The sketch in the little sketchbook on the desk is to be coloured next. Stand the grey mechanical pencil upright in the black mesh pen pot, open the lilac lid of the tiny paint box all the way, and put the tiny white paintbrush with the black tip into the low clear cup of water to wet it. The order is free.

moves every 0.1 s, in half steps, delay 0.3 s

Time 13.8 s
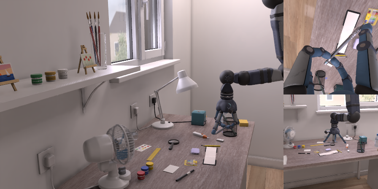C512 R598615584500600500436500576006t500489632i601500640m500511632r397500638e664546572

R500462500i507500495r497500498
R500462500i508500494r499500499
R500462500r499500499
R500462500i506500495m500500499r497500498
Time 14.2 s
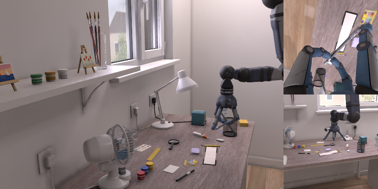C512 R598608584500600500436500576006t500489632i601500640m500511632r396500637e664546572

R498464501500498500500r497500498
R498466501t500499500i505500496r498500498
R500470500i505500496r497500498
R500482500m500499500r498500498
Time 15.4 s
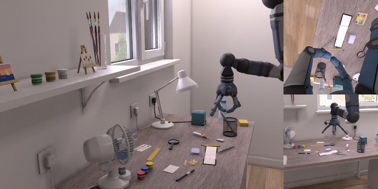C512 R598595584500600500435500576001t500492633i614500629m500509633r385500629e662546572

Rt500502499i498500502m500497498r502500501
Ri498500502
Rt500502499i498500502r501500501
Rr501500501
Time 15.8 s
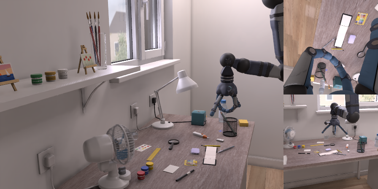C512 R598595584500600500435500576000t500493633i614500630m500507633r386500630e662546572

R501502502
R508522512t500499499m500501499r501500501
R517548522500502500500t500492499i502500499m500507499r498500498
R525572534500504500500t500488499i503500497m500511499r497500497
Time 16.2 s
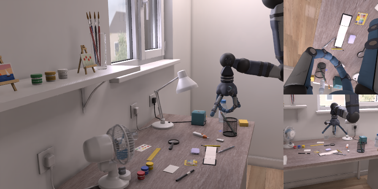C512 R598595584500600500435500576000t500494633i612500632m500507633r388500632e662546572

R531588544500504500500t500489500m500510500
R534596547501504502500i502500498
R534598547503504501500i502500498
R531600544501504502500
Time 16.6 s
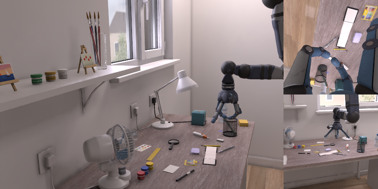C512 R602607590500600499436501577014t500485632i612500631m500514632r387500630e665545569

R528600539m500501500
R518590524501502502500
R508576512501502502500i503500498
R502554503
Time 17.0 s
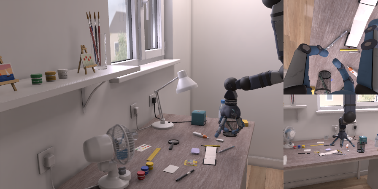C512 R609629600500600499439501579022t500481632i610500633m500518633r386500629e662546564

R500534500501500502500i504500496
R500526500
R498524501
R500516500
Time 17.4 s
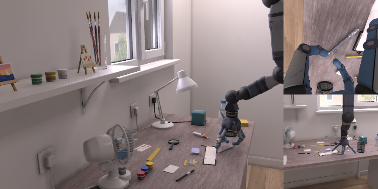C512 R611644602499600499439500580022t500481633i612500631m500519633r386500629e656547566

hold
hold
hold
R500500500
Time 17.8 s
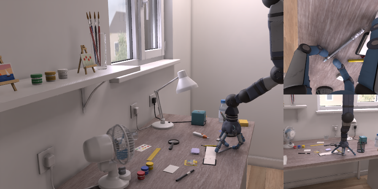C512 R611648602499600499439500580022t500481633i614500629m500519633r386500629e654547568

R500504500
R498506501
R498506501
R498506501
R500508500
R500508500
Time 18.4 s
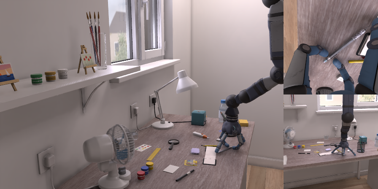C512 R611649602499600499439500580022t500481633i614500629m500519633r386500629e653547568

R502498499t500500501
R502498499t500500502m500501502
Rt500500501
hold
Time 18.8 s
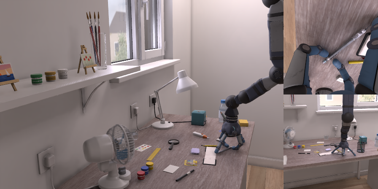C512 R610650603499600499439500580021t500481631i615500629m500518631r386500629e653547569

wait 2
Rt500503500m500497500
R500502500t500505500m500495500
Rt500505500m500495500
R500504500t500504500m500495500
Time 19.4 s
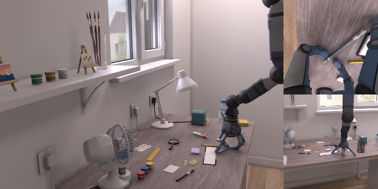C512 R611649602499600499439500580021t500481633i615500629m500519633r386500629e653547568

Rt500504500m500495500
Rt500504501m500496501
Rt500499500m500499500
Rt500501498i497500503m500497497r503500503
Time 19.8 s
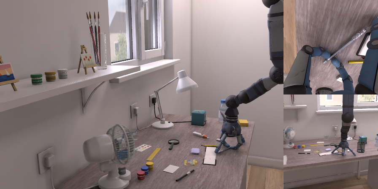C512 R610649603499600499439500580009t500487632i615500629m500513632r386500629e653547568

Ri494500505m500496496r505500504
Rt500503499i494500505m500496498r506500505
R502500499i494500505r506500505
Ri494500505r506500505
hold
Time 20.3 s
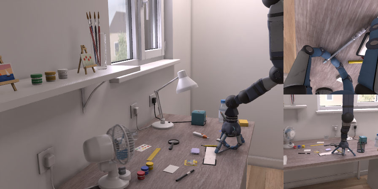C512 R610650603499600499439500580007t500488631i613500630m500511631r387500631e653547569

R500496500i494500505r506500505
R499490498i494500505m500497499r506500505
R501484497499500498500i495500503m500498499r506500505
R502480499t500501499i499500500r502500501
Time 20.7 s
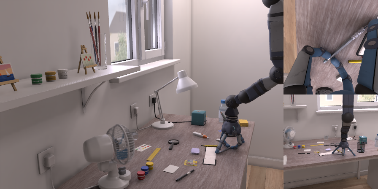C512 R611649603499600499439500580007t500488632i609500633m500511632r390500633e653547568

R499478498i502500499r498500498
R498476497i499500500
R495470496502500499500i499500501r495500496
R492460496i499500500m500499499r494500495
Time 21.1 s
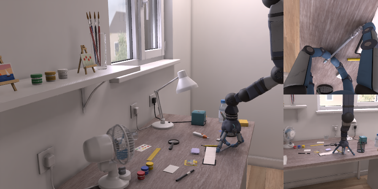C512 R611646603500600499439500580006t500489632i603500638m500511632r396500638e655547567

R491454494i501500499
R492454496i501500499
R492456496i502500499
R494460494t500501500
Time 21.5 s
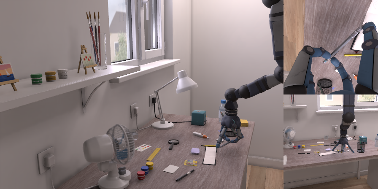C512 R610639602500600500439500580006t500489632i604500638m500511632r397500638e658546566

R495472496r494500495
R497488499
hold
R500500500
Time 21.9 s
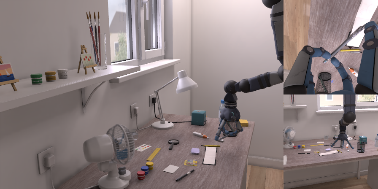C512 R608629600500600500440500580006t500489632i606500636m500511632r396500638e661546565

hold
Ri501500499
Rm500499500
Ri502500499r494500495
Ri502500499
Ri501500499r494500495
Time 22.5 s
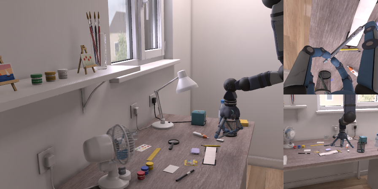C512 R608627600500600500439500580006t500489632i606500636m500511632r395500637e661546564

Ri503500497
Rr495500496
hold
hold
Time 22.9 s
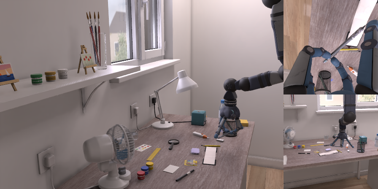C512 R608627600500600500439500580006t500489632i608500635m500511633r394500636e661546564

Rr497500497
Ri506500495
hold
Rr496500497
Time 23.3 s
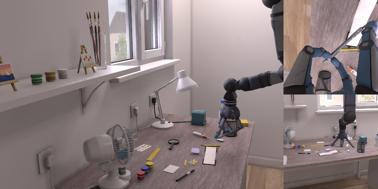C512 R608627600500600500439500580006t500489632i606500636m500511633r391500634e661546564

hold
hold
hold
R507524500t500502499i502500498m500497498r500500499
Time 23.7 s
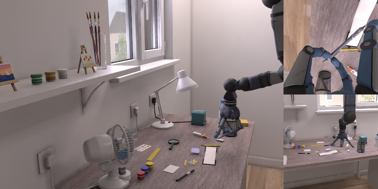C512 R608627600500600500439500580006t500489632i609500634m500511633r391500634e661546564

R517550501i499500500m500496497r502500501
R524564501i498500501r503500502
R523564502i499500501r501500501
R517548501m500496498r499500500
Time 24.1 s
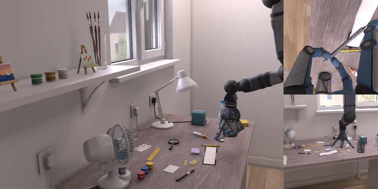C512 R609631600500600500440500580006t500489632i609500634m500511632r390500633e661546564

R510530501i502500499
R504522499t500503498
R503522501r502500501
R500522500i499500500r503500502
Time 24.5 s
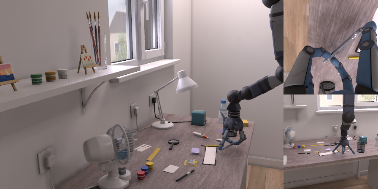C512 R613643600500600500439500580006t500489632i606500637m500511632r394500637e658546565

R500518500i499500501r504500503
R500510500i497500502r504500503
Ri496500503r503500502
Ri498500501r502500501
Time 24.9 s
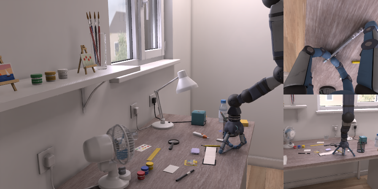C512 R613648601500600500439500580005t500489632i606500636m500511632r396500638e656547566

hold
Rt500502498m500497498
R503504498498498501500t500501499i499500501m500499499r501500501
R503506498t500499500m500501500
R503506498498500501500r501500501
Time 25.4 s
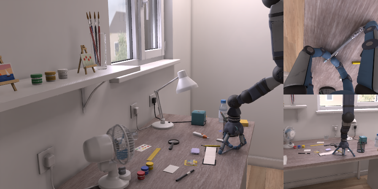C512 R614649601500600500440500580005t500489632i606501636m500511632r396500637e656547567

Rt500498500i499499501m500501500
R506504501498492501500m500502500
R509504503498484501500t500497500m500504500
R511504505498484501500t500496500m500505500
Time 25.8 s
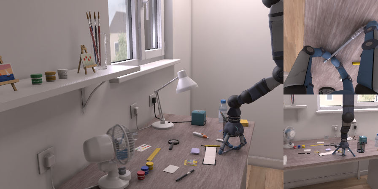C512 R614649601500600500439500579007t500489632i607501635m500511632r394500636e656547567

R509504506498486501500
R509504506499490503500i497500502m500502500r504502503
R509504506
R507504503498498501500
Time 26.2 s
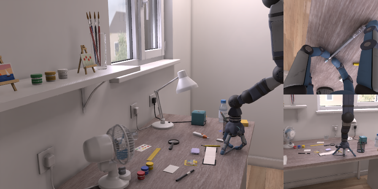C512 R615649601500600500433500574013t500485632i608501635m500515632r393499636e656547566

Ri497499502r504502502
Ri496499503r503502502
Rr505502503
R502502499r506502504
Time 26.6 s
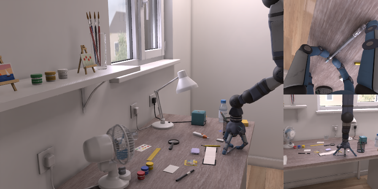C512 R616649602500600500430500572017t500484632i608501635m500517632r394500636e656547565

R503492501497496502500i495500504
R502482503497494502500r506502504
R504486509498488504500i498500501r505501503
R505492511498484504500i504500497r496499497
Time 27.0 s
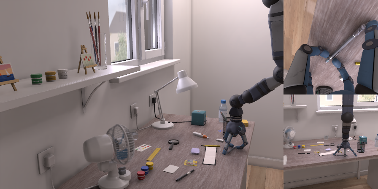C512 R617649602500600500430500571017t500483632i607500635m500517632r395500637e656547565

R505498508497488502500i508500494r490498493
Ri509500493r489498492
R500500500i507500494r491499493
hold
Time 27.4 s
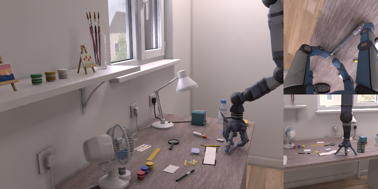C512 R618646604498600498424500565017t500483632i604500638m500517632r397501638e655547563

Ri504500496r497500497
hold
Rr499500499
R500502500502500499500
